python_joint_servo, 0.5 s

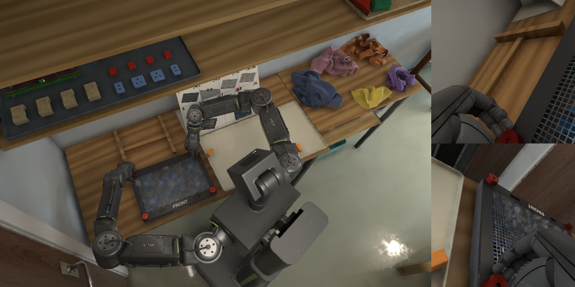R joints 91 37 -105 91 128 -69 -86, 454 -90 51, 1 0 -100, -62 78 -1, 26, tips 13 19 105, 20 58 106, 5 58 106, -9 34 55, -18 33 50. L joints 99 52 -117 95 99 -33 -8, 567 198 52, 0 0 -100, -70 72 0, 27, tips 13 -19 104, 20 -58 105, 5 -59 105, -9 -33 55, -18 -33 50. Torso joints 604. Base. Camera -42 341 1362, 31 -36 -88, -70 -71 4
right.servo_j([1.591, 0.640, -1.836, 1.596, 2.242, -1.198, -1.506])
right.gripper.move(0.026)
right.move_thumb(0.013, 0.019, 0.105)
right.move_index(0.020, 0.058, 0.106)
right.move_middle(0.005, 0.058, 0.106)
right.move_ring(-0.009, 0.034, 0.055)
right.move_little(-0.018, 0.033, 0.050)
left.servo_j([1.734, 0.908, -2.035, 1.664, 1.728, -0.579, -0.137])
left.gripper.move(0.027)
left.move_thumb(0.013, -0.019, 0.104)
left.move_index(0.020, -0.058, 0.105)
left.move_middle(0.005, -0.059, 0.105)
left.move_ring(-0.009, -0.033, 0.055)
left.move_little(-0.018, -0.033, 0.050)
torso.move(0.604)
base.move(0.000, 0.000, 0.000)

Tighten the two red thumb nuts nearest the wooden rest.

right.servo_j([1.765, 0.798, -2.056, 1.909, 1.989, -0.645, -0.680])
right.gripper.move(0.003)
right.move_thumb(0.014, 0.035, 0.101)
right.move_index(0.019, 0.048, 0.103)
right.move_middle(0.005, 0.049, 0.103)
right.move_ring(-0.009, 0.034, 0.053)
right.move_little(-0.017, 0.033, 0.048)
left.servo_j([1.549, 0.831, -1.775, 1.373, 2.177, -0.967, -1.088])
left.gripper.move(0.005)
left.move_thumb(0.014, -0.037, 0.099)
left.move_index(0.019, -0.049, 0.103)
left.move_middle(0.005, -0.049, 0.102)
left.move_ring(-0.009, -0.034, 0.053)
left.move_little(-0.018, -0.033, 0.049)
torso.move(0.602)
